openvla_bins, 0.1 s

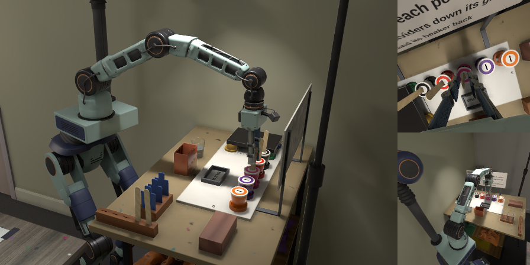R 192 85 1400, 4 92 38, -47 35 -81, 26. Base. Camera 775, 2 -91 -41

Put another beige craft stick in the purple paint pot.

128 121 125 128 128 128 48 128 128 128
